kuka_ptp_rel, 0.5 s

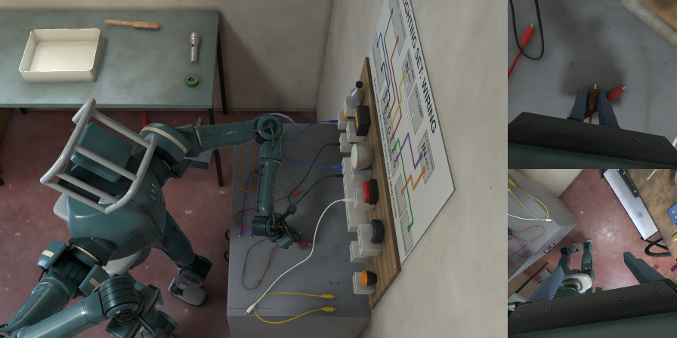R joints 160 49 -118 100 -42 111 -131, 322 -252 1340, 0 0 -100, 0 -100 0, 110. L joints 83 47 -108 113 47 -90 128, 462 282 916, 34 45 -83, 81 -58 1, 20. Torso joints 452. Base. Camera 671 -365 2421, -26 46 -85, 88 47 -1

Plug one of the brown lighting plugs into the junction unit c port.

R: PTP_REL {A1 -0.12, A2 -0.04, A3 -0.04, A4 -0.08, A5 -0.07, A6 -0.04, A7 -0.09}
L: PTP_REL {A1 -0.50, A2 -0.12, A3 0.56, A4 -0.47, A5 0.07, A6 -0.23, A7 -0.53}
L: GRIP(1.7)
